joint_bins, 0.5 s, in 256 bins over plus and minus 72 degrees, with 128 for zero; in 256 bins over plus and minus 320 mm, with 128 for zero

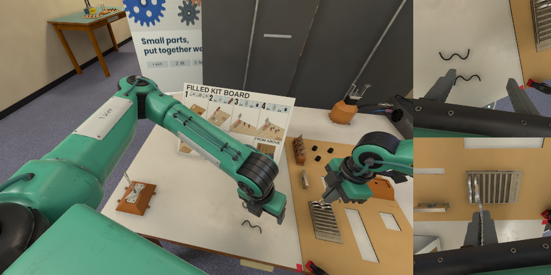R joints 111 40 -126 113 -82 63 133, 519 -189 880, -2 3 -100, -92 -39 1, 4. L joints 86 23 -101 127 66 -70 -85, 405 -24 866, 15 -26 -95, -24 -95 22, 83. Torso joints 591. Base. Camera 130 33 1386, 65 30 -70, 42 -91 0

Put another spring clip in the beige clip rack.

117 128 131 126 116 128 145 0 123 119 123 118 142 115 146 193 128 128 128 128
